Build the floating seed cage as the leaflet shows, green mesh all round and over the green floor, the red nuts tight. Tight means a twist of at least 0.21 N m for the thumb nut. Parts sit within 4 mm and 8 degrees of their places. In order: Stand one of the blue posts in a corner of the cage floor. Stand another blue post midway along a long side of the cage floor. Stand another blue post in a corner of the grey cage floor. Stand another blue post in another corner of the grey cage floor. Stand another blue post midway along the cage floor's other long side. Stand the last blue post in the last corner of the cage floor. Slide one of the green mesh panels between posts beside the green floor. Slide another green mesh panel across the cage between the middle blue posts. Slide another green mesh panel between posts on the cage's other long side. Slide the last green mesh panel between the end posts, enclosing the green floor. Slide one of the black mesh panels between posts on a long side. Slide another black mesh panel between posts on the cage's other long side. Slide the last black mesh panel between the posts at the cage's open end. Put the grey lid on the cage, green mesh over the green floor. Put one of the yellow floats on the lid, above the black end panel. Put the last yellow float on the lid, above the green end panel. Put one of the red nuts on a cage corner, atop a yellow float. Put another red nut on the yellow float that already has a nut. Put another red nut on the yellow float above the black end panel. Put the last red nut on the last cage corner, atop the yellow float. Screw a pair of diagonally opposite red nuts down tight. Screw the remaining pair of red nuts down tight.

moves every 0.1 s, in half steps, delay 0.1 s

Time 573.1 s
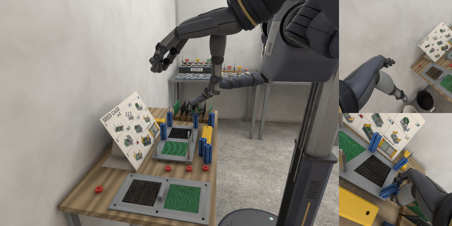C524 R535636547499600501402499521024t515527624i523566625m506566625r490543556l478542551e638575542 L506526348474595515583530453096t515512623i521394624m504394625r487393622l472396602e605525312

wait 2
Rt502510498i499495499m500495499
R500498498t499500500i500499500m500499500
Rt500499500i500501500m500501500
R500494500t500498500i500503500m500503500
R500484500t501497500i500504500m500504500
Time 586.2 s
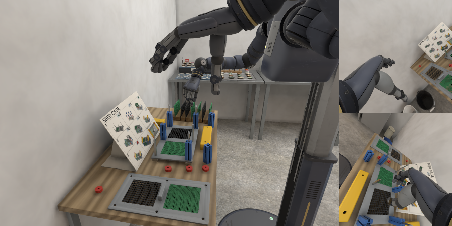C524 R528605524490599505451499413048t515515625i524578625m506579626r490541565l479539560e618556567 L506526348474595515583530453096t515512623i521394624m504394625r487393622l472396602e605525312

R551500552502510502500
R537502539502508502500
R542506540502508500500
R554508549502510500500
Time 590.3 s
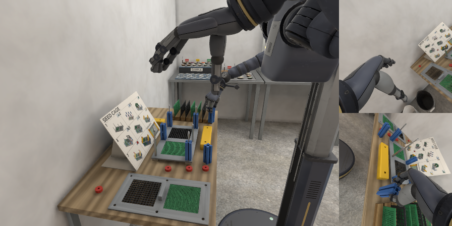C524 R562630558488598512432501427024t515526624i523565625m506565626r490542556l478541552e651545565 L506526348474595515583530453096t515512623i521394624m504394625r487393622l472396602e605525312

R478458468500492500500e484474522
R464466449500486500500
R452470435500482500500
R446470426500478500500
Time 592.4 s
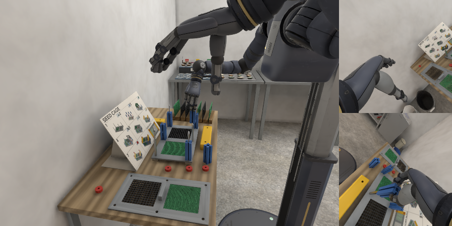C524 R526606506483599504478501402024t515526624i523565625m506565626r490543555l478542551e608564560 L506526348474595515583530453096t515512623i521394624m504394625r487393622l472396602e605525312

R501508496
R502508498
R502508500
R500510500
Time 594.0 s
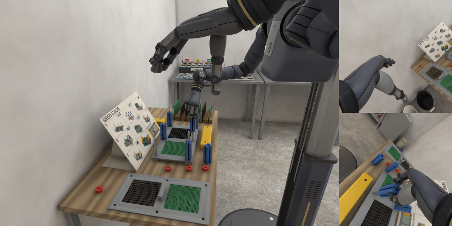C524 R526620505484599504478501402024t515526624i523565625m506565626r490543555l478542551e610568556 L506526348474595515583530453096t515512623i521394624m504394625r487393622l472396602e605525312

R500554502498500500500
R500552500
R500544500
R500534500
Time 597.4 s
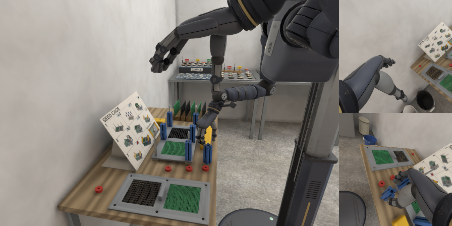C524 R540633463509599486415500448048t515515625i524578626m506578625r490540566l479539559e626586520 L506526348474595515583530453096t515512623i521394624m504394625r487393622l472396602e605525312

hold
hold
R500516502t500505500i500494500m500495500
R500534502
R498542500t500505500i500494500m500495500
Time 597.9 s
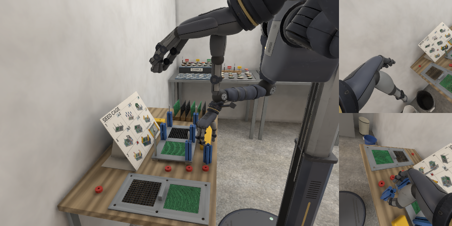C524 R540634463509599486415500448046t515516625i524577626m506577625r490540566l479539559e626586520 L506526348474595515583530453096t515512623i521394624m504394625r487393622l472396602e605525312

R498538500t500505500i500494500m500495500
R500522500t500505500i500494500m500495500
Rt500505500i500494500m500495500
Rt500505500i500494500m500495500
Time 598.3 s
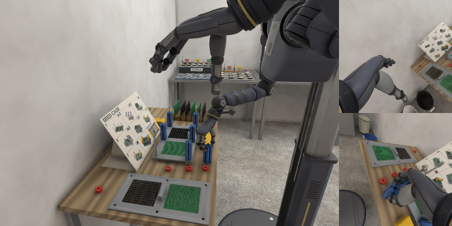C524 R540641464509599486415500448032t515522625i524569626m506570625r490540566l479539559e626586519 L506526348474595515583530453096t515512623i521394624m504394625r487393622l472396602e606525312

Rt500505500i500498500m500495500
Rt500502499i500497499m500499500
Rt500510497i499494498m500497498r500500499
Rt501518495i498490497m500493497r500500497l500500497
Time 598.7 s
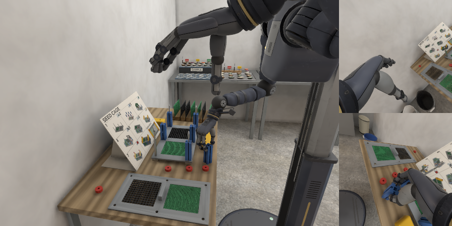C524 R540641463509599486415500448027t515524625i524566626m506566626r490540566l479539559e626586519 L506526348474595515583530453096t515512623i521394624m504394625r487393622l472396602e606525312

Rt502524493i498488496m499491496
Rr500500497
Rt503522494r500500497l501501498
Rm500491497l501501498
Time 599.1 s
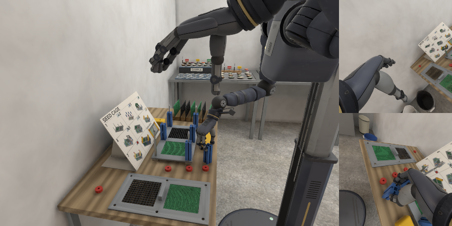C524 R540641464509599486415500448024t514526624i524565625m506566625r490540563l479540556e626586519 L506526348474595515583530453096t515512623i521394624m504394625r487393622l472396602e606525312

Rr500500497l501501498
Rl500500498
R500498500r500501497l500500498
R500484500
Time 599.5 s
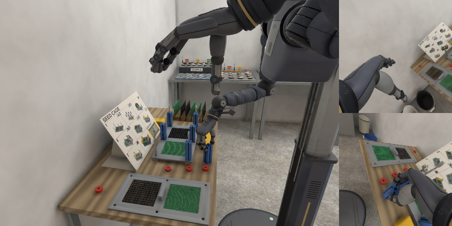C524 R540641464509599486415500448024t515526624i524565625m506566625r490540559l479541553e626586519 L506526348474595515583530453096t515512623i521394624m504394625r487393622l472396602e606525312

R500466502r500501498l500501498
R500444502e504500499
R500422500
R500406500r499501499
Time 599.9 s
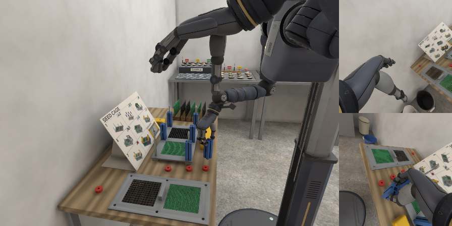C524 R540632464509599485415500448024t515526624i524565625m506566625r490541557l478541551e627586520 L506526348474595515583530453096t515512623i521394624m504394625r487393622l472396602e605525312

R500400500
R500398500
R500400500r500502499
R496404501500502500500
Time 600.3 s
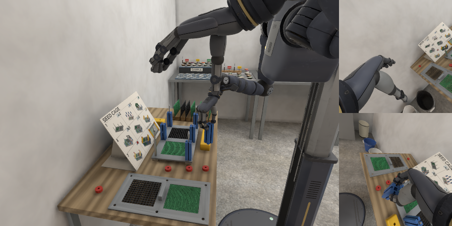C524 R540610464509599486415500448024t515526624i524565625m506566625r490542556l478542551e623587520 L506526348474595515583530453096t515512623i521394624m504394625r487393622l472396602e605525312

R488414503500504500500
R468432505500510498500
R445452509500520498500e428496498
R423472513500528500500e421488514
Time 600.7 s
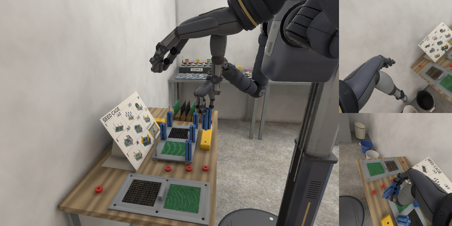C524 R535593464508599485412500453024t515526624i524565625m506566625r490543556l478542551e613587518 L506526348474595515583530453096t515512623i521394624m504394625r487393622l472396602e605525312

R409488516500532500500e422484516
R405496515500534500500e423482515
R405498515500536500500e425476515
R405498515500536500500e429474512
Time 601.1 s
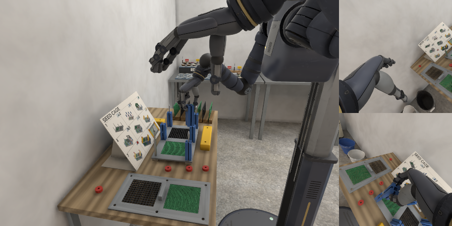C524 R515591468505599484403501476024t515526624i524565625m506566625r490543556l478542551e595584521 L506526348474595515583530453096t515512623i521394624m504394625r487393622l472396602e606525312

R405500515500534502500e427468514
R405502515500534502500e427460521
R406504517500534502500e426456517
R407506517498534502500e432456507
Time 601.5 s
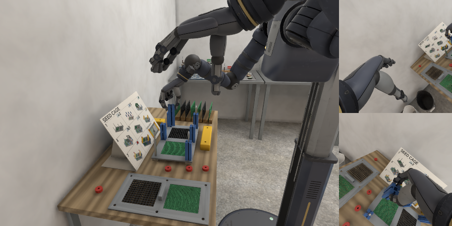C524 R494591471500599483400501503024t515526624i524565625m506566625r490543556l478542551e579577524 L506526348474595515583530453096t515512623i521394624m504394625r487393622l472396602e606525312

R413512514498530500500e441462495
R435518511500518500500e460476488
R459520507500508502500
R480514502
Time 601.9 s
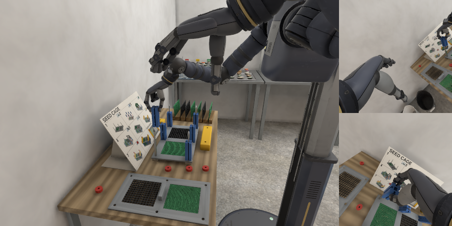C524 R477594474497599483402501521024t515526624i524565625m506566625r490543556l478542551e566569524 L506526348474595515583530453096t515512623i521394624m504394625r487393622l472396602e606525312

hold
R502500502500500500500
Rt504522493
hold
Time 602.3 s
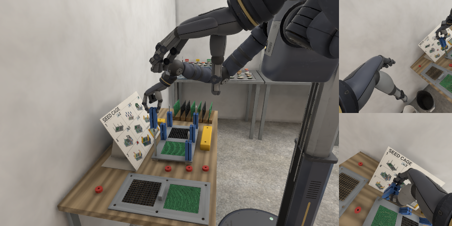C524 R476595474497598483402500521024t515526624i524565625m506566625r490543556l478542551e565569523 L506526348474595515583530453096t515512623i521394624m504394625r487393622l472396602e605525312

hold
R500500500500502500500
R500504500500506500500
R500506500500506498500
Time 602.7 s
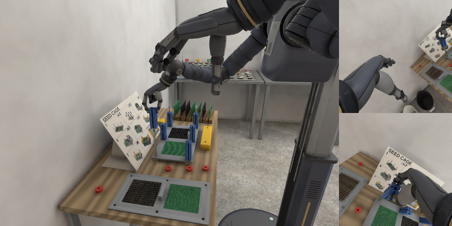C524 R475595474496599483403500522024t516526624i524565625m506566625r490543556l478542551e565569523 L506526348474595515583530453096t515512623i521394624m504394625r487393622l472396602e605525312

R500508500
R500508500
R500510500
R500508500
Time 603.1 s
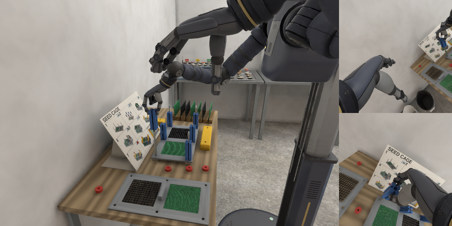C524 R475597474497598483403501524024t516526624i524565625m506566625r490543556l478542551e565569522 L506526348474595515583530453096t515512623i521394624m504394625r487393622l472396602e605525312

R502508500
R502506500
hold
Rt502521494
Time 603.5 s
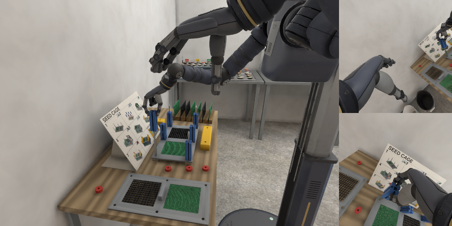C524 R475599474497599483403501524024t516526624i524565625m506566625r490543556l478542551e566570522 L506526348474595515583530453096t515512623i521394624m504394625r487393622l472396602e605525312

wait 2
R500516502
R500534502
R500550500
R500558500500498500500
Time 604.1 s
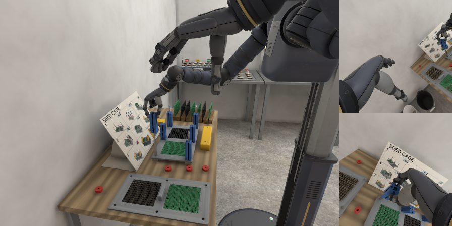C524 R475603474497599483403501524024t516526624i524565625m506566625r490543556l478542551e567571521 L506526348474595515583530453096t515512623i521394624m504394625r487393622l472396602e605525312

R502562500
R500562500
R500562500500498500500
R502562502e507504494
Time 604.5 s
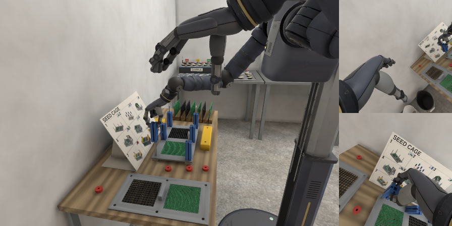C524 R475616474497599483403501523024t516526624i524565625m506566625r490543556l478542551e570573519 L506526348474595515583530453096t515512623i521394624m504394625r487393622l472396602e605525312

R502562502t501522494i498488497e505504493
R502560502500498500500
R502552500
R502542500
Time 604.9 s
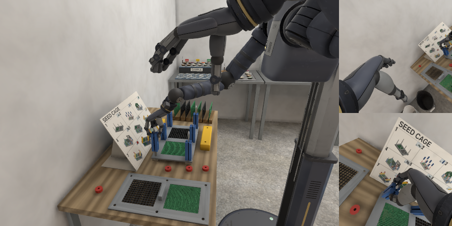C524 R475630474497599483402501522024t515527624i524566626m506566625r490543556l478542551e571574517 L506526348474595515583530453096t515512623i521394624m504394625r487393622l472396602e606525312

R502528500
R502514500
hold
hold
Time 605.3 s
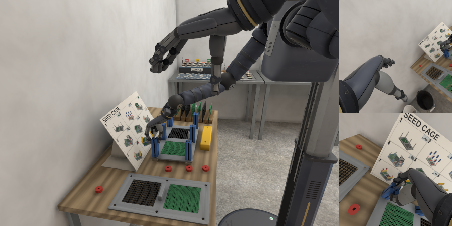C524 R475636474497599483402501522024t515527625i524566626m506566625r490543556l478542551e571575515 L506526348474595515583530453096t515512623i521394624m504394625r487393622l472396602e606525312

R502500502
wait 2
Rt501511497i499493498m500495498
R502498500t500499500i500499500m500499500
R502496500t500498500i500501500m500501500
R500494500t500497500i500503500m500502500
R500486500t500497500i500503500m500503500
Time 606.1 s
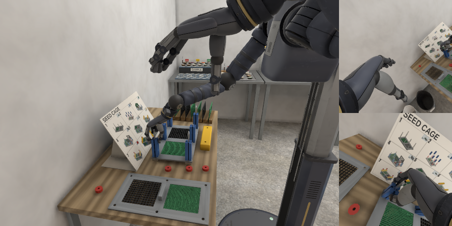C524 R475636474498599483402501522028t515525625i524568626m506568626r490543556l478542551e571575515 L506526348474595515583530453096t515512623i521394624m504394625r487393622l472396602e606525312

R500472500t500493500i500508500m500508500r500499502l500499501
R500452502t500491500i500510500m500510500r500496504l501497503
R500436502t500493500i500507499m500507500r500499505l501498505
R498432502r500499503
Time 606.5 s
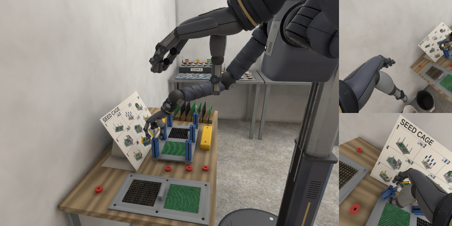C524 R475628474497599483402501522045t515517625i524577626m506577626r490541559l479539553e571575517 L506526348474595515583530453096t515512623i521394624m504394625r487393622l472396602e606525312

R500436500t500499500r500501504l500500502e490488519
R500450500r500501503l500500502
R500468500r500500503
R500486500500500500500l500500502
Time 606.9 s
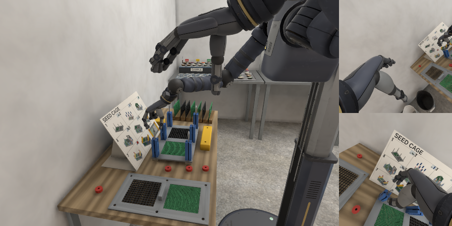C524 R475616474497599483402501522048t515515625i524578625m506578626r490542563l479539557e569573520 L506526348474595515583530453096t515512623i521394624m504394625r487393622l472396602e606525312

R500496500
Rr500499501l500500502
Rr500499501
R500500500r500499501
Rr500500501
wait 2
R507494513t500509500i500492500m500491500
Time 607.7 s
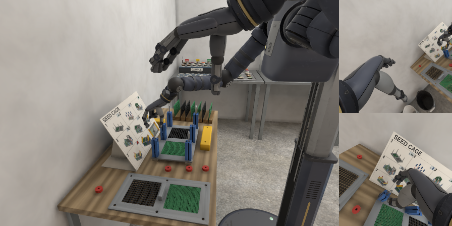C524 R475615474497599483402501522048t515515625i524578625m506578626r490540566l478539560e569572521 L506526348474595515583530453096t515512623i521394624m504394625r487393622l472396602e606525312

R515490529t500512500i500488500m500488500
R527492553t500512500i500488500m500487500
R535498574502500498500t500510500i500490500m500494500
R543500589t500504500i500495500m500494500
